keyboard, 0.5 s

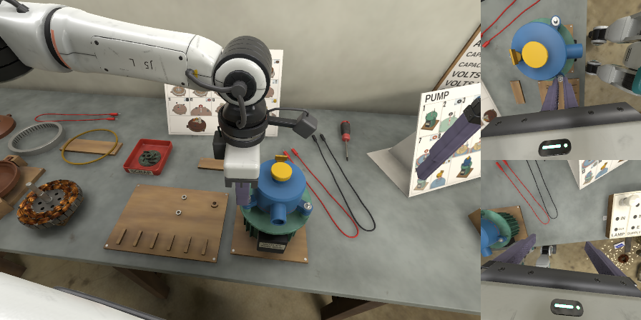R 374 281 205, 0 100 0, 93 0 -37, 128. L 5 375 242, 0 100 0, -5 0 -100, 12. Base. Head 15 48. Camera 559, 0 74 67, 100 0 0

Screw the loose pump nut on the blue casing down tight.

L> d2 w4 e31 x12
